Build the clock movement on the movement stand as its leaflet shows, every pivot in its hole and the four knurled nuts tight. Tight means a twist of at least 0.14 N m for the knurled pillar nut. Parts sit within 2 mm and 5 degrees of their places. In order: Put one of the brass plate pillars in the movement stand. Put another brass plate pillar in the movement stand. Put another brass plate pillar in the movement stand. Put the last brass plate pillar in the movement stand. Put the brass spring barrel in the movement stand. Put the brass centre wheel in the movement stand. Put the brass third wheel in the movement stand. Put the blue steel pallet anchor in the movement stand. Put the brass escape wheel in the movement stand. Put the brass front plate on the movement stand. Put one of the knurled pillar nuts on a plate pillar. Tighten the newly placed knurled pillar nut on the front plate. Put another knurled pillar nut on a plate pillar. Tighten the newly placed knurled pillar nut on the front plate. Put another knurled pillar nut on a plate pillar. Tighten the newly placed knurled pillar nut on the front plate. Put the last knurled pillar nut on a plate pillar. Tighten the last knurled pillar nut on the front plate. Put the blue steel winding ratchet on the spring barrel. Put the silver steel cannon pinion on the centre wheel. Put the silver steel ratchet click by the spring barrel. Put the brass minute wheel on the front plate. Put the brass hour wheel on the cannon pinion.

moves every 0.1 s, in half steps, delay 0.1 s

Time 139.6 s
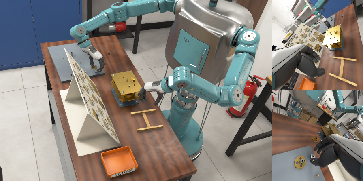C543 R474752552504600497585495448027t515526624i524568625m506568625e500693609 L543719462500600500593500462033t516477624i521429626m504429626e627701463

R497514499
R497520497
R499520498
R500516500
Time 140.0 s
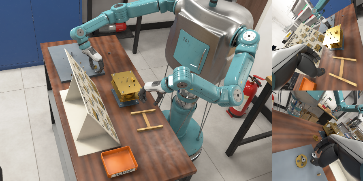C543 R474756551504600497585495448027t515526624i524568625m506568625e500695607 L543719462500600500593500463033t516477624i521429626m504429626e627701463

hold
hold
Rt500503500i500497500m500497500
Rt500504500i500495500m500496500
Rt500504500m500496500
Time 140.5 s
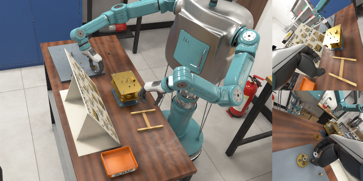C543 R474756551504600497585495448025t516526624i524567625m506566625e500695607 L543719462500600500593500462033t516477624i521429626m504429626e627701463

Rt500505500i500495500m500496500
Rt500505500i500495500m500496500
Rt500505500i500495500m500496500
Rt500506500i500495500m500496500
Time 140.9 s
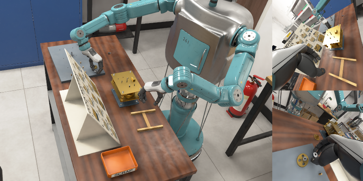C543 R474756551504600497585495448017t516529625i524561625m506561625e500695607 L543719462500600500593500462033t516477624i521429626m504429626e627701463

Rt500507499i500495500m500496500
Rt500503499i500494500m500495500
Rt500506498i499498499m500499499
Rt500510497i499498498m500498498
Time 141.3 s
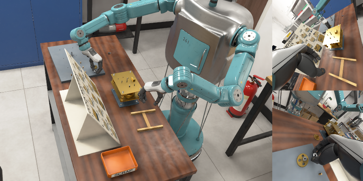C543 R474756551504600497585495448012t516530625i524556626m506558626e500695607 L543719462500600500593500462033t516477624i521429626m504429626e627701463

Rt501513497i499498498m500498498
Rt501511497
Ri499496499m500496499
Rt500509498
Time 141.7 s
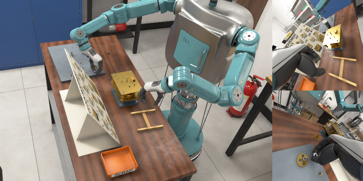C543 R474756551504600497585495448011t516533624i524558625m506559625e500695607 L543719462500600500593500462033t516477624i521429626m504429626e627701463

hold
hold
R500494500
R500488500
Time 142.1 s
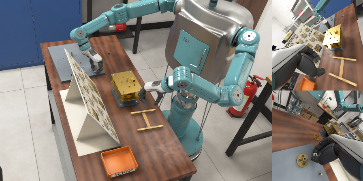C543 R474756551504600497585495448011t516533625i524557626m506559625e500695607 L543719462500600500593500462033t516477624i521429626m504429626e627701463

R500482500
R500482500
R500488500m500495497
hold
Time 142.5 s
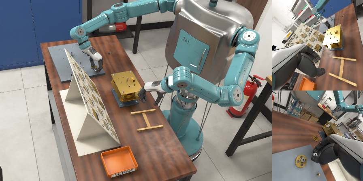C543 R474753551504600497585495447011t516533625i524558626m506559626e500694608 L543719462500600500593500462033t516477624i521429626m504429626e627701463

hold
hold
R500486500
R500466500
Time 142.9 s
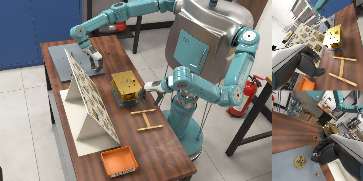C543 R474752551504600497585495448011t516533625i524557625m506559625e500693609 L543719462500600500593500462033t516477624i521429626m504429626e627701463

R503438497
R511416489500498500500
R532416472500490500500
R553430456500482500500e492474486
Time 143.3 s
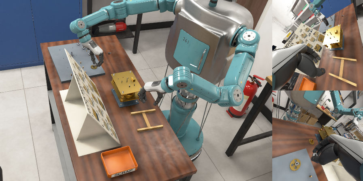C543 R477736549504600497587495450011t516533625i524557625m506559625e498688611 L543719462500600500593500462033t516477624i521429626m504429626e627701463

R567450442499472498500
R575464435499464498500
R580476431502464499500
R580482432500466500500
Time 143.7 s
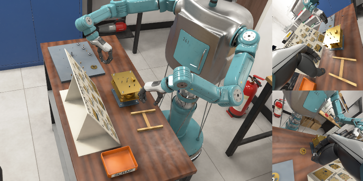C543 R492728536505600499596495471011t516533625i524557625m507559625e499686601 L543719462500600500593500463033t516477624i521429626m504429626e627701463

R582484432499466498500
R582486432499466498500e520490423
R580486431500468500500
R580484431500468500500
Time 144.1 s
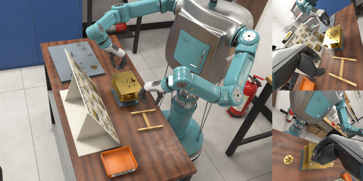C543 R508725523505600499600495493011t516533625i524557625m506559625e503684585 L543719462500600500593500462033t516477624i521429626m504429626e627701463

R581484430500466500500
R580488432498466501500e548476411
R572498438498466501500e555470417
R560506447500468500500e561478423
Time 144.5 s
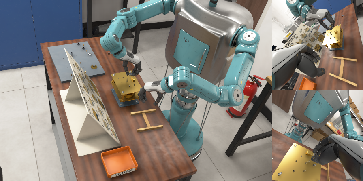C543 R526722507505600501598495521011t516533625i524557625m506559625e514680566 L543719462500600500593500462033t516477624i521429626m504429626e627701463

R547518461500480500500e550494443
R532526472498492501500
R515532485
R508530493
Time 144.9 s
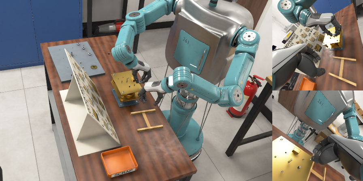C543 R534727501505600501595495530011t516533625i524557625m506559625e522680558 L543719462500600500593500462033t516477624i521429626m504429626e627701463

R503518497
R502506499
hold
hold
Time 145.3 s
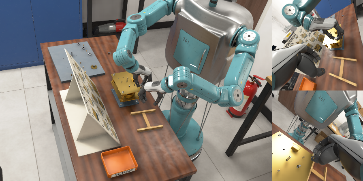C543 R535730501505600501595495530011t516533625i524557625m506559625e523681557 L543719462500600500593500462033t516477624i521429626m504429626e627701463

R497502499
R496504500
R496504500
hold
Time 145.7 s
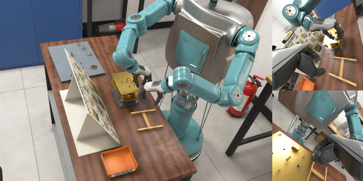C543 R534730500505600501595495530011t516533625i524557625m506559625e523681557 L543719462500600500593500462033t516477624i521429626m504429626e627701463

hold
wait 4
R502504499
R502510499502500499500
R502510499504500500500
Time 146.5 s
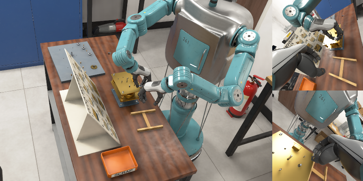C543 R534731500505600501595495530011t516533625i524557625m506559625e524682557 L543719462500600500593500462033t516477624i521429626m504429626e627701463

R501506497507500501500
R499502498505500502500
R500500500
hold
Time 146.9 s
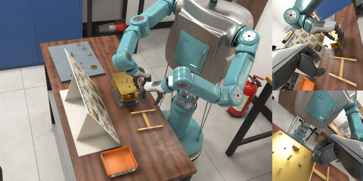C543 R534732500504600504595495530011t516533625i524557625m506559625e526681554 L543719462500600500593500463033t516477624i521429626m504429626e627701463

hold
R500502500t501511497i499494498
R499506498497500499500t501517494i498492497m499492497e496494506
R499508498495500498500t501518494i498491497e492494506
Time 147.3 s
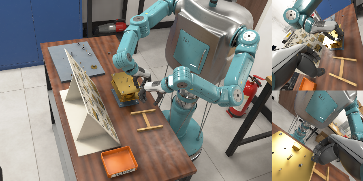C543 R534733500504600504595495530010t516533625i524557625m506559625e526681555 L543719462500600500593500462033t516477624i521429626m504429626e627701463

R499506498496504500500t501519494m499491497e487498510
R500504500497520499500t501518494i498490496e468506528
R500500500497542499500
R500500500500570500500
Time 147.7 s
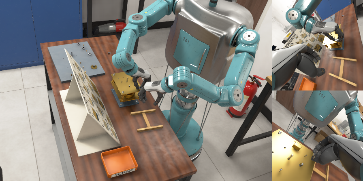C543 R534733500505600501599495515009t516534624i524557625m505559625e519682561 L543719462500600500593500462033t516477624i521429626m504429626e627701463

R500500500500592500500
R500500500499602498500t501516494e430512609
R498500501497604499500
R498500501499598498500
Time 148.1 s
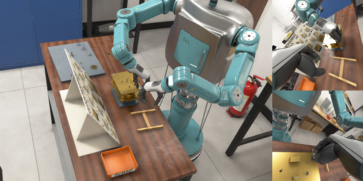C543 R534733500504600498590496456009t516534624i524557625m505559625e505684581 L543719462500600500593500462033t516477624i521429626m504429626e627701463

R498500501499594498500
R498500501500588500500
R498500501498580501500t500517494
R498502501498578501500
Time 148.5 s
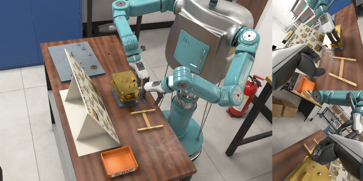C543 R535733500502600496544496410009t516534624i524557625m505559625e500680592 L543719462500600501593500463033t516477624i521429626m504429626e627701463

R499502503500582500500
R498502501500588500500m500490495
R498500501500594500500
R498500501498600501500
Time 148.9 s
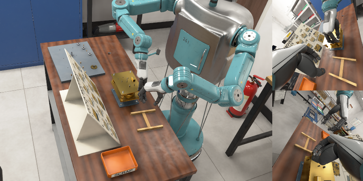C543 R535733500499600496477496403009t515535624i524557625m505559625e501682588 L543719462500600500593500463033t516477624i521429626m504429626e627701463

R500500500498604501500
R500500500501604502500
R500500500501590502500e547518425
R498500501501568502500t501515495i498491496m500491496
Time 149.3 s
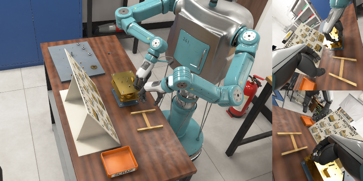C543 R535734500497600497419495441009t515534624i524557625m505559625e510688573 L543719462500600500593500462033t516477624i521429626m504429626e627701463

R499500503501542502500t500507498i499496498m500496498
Rt500499500i500501500m500501500
Ri500501500m500501500
Rt500498500i500501500m500502500
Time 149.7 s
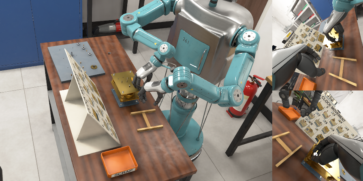C543 R535733500496600497410495457012t516533624i524559625m506560625e513689569 L543719462500600500593500462033t516477624i521429626m504429626e627701463

Rt500498500i500501500m500502500
Rt500496500i499503500m500504500
Rt500497500i499503500m500503500
Ri499503500m500501500
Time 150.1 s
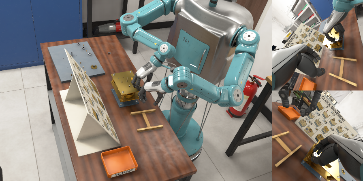C543 R535734500495600498410495457020t515529624i524563626m506564625e513689569 L543719462500600500593500462033t516477624i521429626m504429626e627701463

hold
hold
Rm500501500
hold
Rm501501500
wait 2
R500500500500486500500
R500500500500466500500
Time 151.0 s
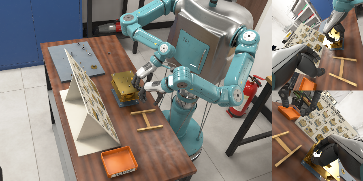C543 R535734500495600498410495456021t515529624i523564626m506565625e513689570 L543719462500600500593500462033t516477624i521429626m504429626e627701463

R498500501500438500500e462480550
R498500501500414500500
R497500503500400500500
R497500503499398498500
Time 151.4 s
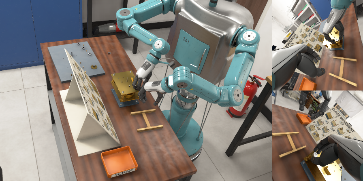C543 R535734500497600496451495413021t515529624i523564626m507565625e504685583 L543719462500600500593500462033t516477624i521429626m504429626e627701463

R498498501499402498500e469472562
R497498499499408498500
R497500499499414498500e489462520 L500500500
R496498500499420498500
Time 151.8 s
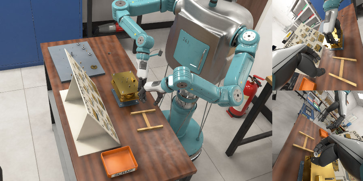C543 R535734501500600496509496400021t516529624i523564626m507565625e500679592 L543719462500600500593500462033t516477624i521429626m504429626e627701463

R495498498499424498500
R497498497499422498500e510526477
R498498496500418500500e520546464
R499500498500412500500
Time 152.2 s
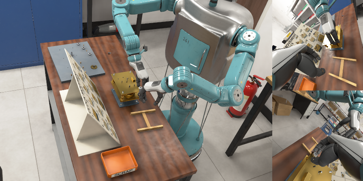C543 R534734500503600496561496421021t516529624i523564626m507565625e502682588 L543719462500600500593500463033t516477624i521429626m504429626e627701463

R500500500500404500500
R501500497500400500500
R501500497500398500500
R501500497500404500500t500504500i500495500m500496500
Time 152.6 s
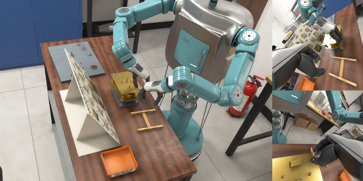C543 R534734500505600499598495479021t516529624i523564626m507565625e512685569 L543719462500600500593500463033t516477624i521429626m504429626e627701463

R501500497501422502500t500505500i500494500m500495500
R499500498500444504500i500494500m500495500
R498500501500472504500t499499500m500495500
Rt500506498i500497498m500499499
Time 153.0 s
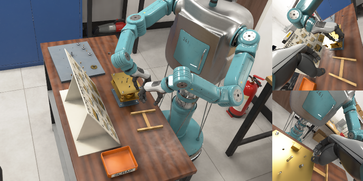C543 R534733500506600501595494529014t516531625i524559626m507559625e524682556 L543719462500600500593500462033t516477624i521429626m504429626e627701463

Rt501513496i499494497m499497498
R497500499501500502500t502519493i498491496m499494496
Rt502517494
Rm500493497
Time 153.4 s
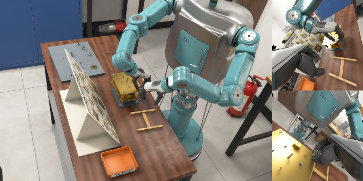C543 R534734500505600501595495530010t516534624i524559625m506559624e525681556 L543719462500600500593500462033t516477624i521429626m504429626e627701463

R500500500500506500500t501515495i498490497
R500498500500524500500e468502528
R500500500500548500500
R500500500500576500500
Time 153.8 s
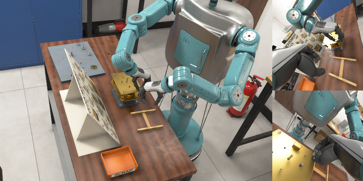C543 R534734500505600501599495513010t515534624i523559625m506559624e519682561 L543719462500600500593500462033t516477624i521429626m504429626e627701463

R498500501500594500500e421516604
R498500501500602500500
R498500501499602498500
R498500501497598499500e459486584
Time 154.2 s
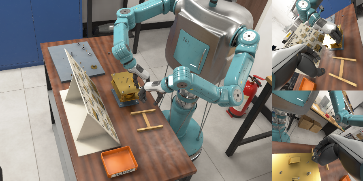C543 R534734500503600498583496445010t515534624i524559626m506559624e504685582 L543719462500600500593500462033t516477624i521429626m504429626e627701463

R498500501497592499500
R501500502497584499500
R501500502500578500500e489488526
R501500502500578500500
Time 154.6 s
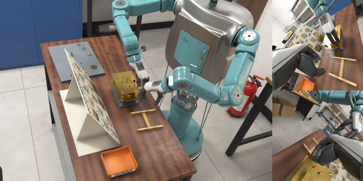C543 R534734500502600496542495409010t515534624i523559626m506559625e500680592 L543719462500600501593500462033t516477624i521429626m504429626e627701463

R500502500500582500500
R500500500500588500500
R500500500499596503500
R500500500499602503500
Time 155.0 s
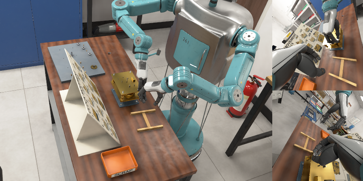C543 R535734500500600496482496402010t515534624i523559626m506560625e502684588 L543719462500600500593500462033t516477624i521429626m504429626e627701463

R500500500501604502500e540520423
R499500498501602502500
R500500500501584502500
R500500500501562502500t502512496i499492497m500494497
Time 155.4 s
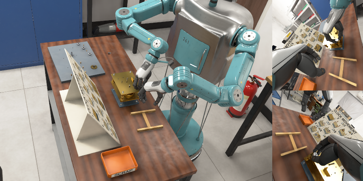C543 R535734500496600497418495443010t515534624i523559626m506560625e511688573 L543719462500600500593500462033t516477624i521429626m504429626e627701463

R500500500501536502500t501505499i500497499m500498499
Rt500499500i500501500m500501500
Rt500499500i499502500m500501500
Rt500499500i499502500m500502500
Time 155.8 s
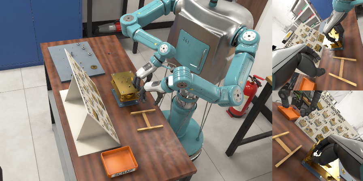C543 R535734500495600497410495457013t515532624i524560626m506561625e514690569 L543719462500600500593500462033t516477624i521429626m504429626e627701463

Rt500498500i500502500m500502500
Rt500498500i500502500m500502500
hold
R500500500500498500500i500503500m500501500
R500500500500482500500m500501500e486488512
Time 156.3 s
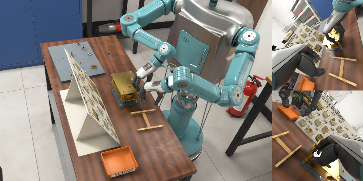C543 R535734500495600498410495457019t515530624i523563626m506563625e514690569 L543719462500600500593500462033t516477624i521429626m504429626e627701463

R498500501500460500500t500499500
R499500503500432500500
R499500503500410500500
R497500503500400500500e454476582
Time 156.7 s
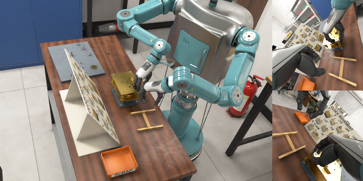C543 R535734500496600496446495416020t515529624i524565626m506564625e506686579 L543719462500600500593500462033t516477624i521429626m504429626e627701463

R496500502499398498500
R498498501501404497500
R498500501501410497500e482466535
R497498499499414498500
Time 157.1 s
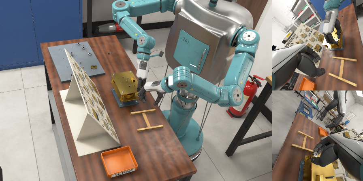C543 R535734501499600496504496400021t515529624i524565626m506564625e500680591 L543719462500600500593500463033t516477624i521429626m504429626e627701463

R497498497497420499500
R497498497499424498500
R497498497499422498500
R499500498499418498500e521542461
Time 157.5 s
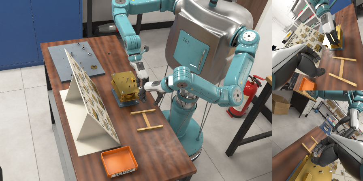C543 R534734500503600496563495423021t515529624i524565626m506564625e500680589 L543719462500600500593500463033t516477624i521429626m504429626e627701463

R499500498500412500500
R499502498500404500500
R501500497500398500500
R501500497500396500500
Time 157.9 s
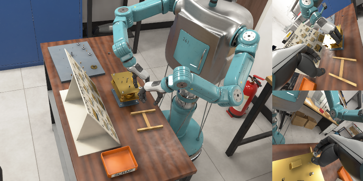C543 R534734500505600499596495473021t515529624i524565626m506564625e509685574 L543719462500600500593500463033t516477624i521429626m504429626e627701463

R501500497501406502500t501504501i500494500m500496501
R501500497501426502500
R500500500501450502500t500505500i500494500m500495500
Rt500502499i500498499m500499499
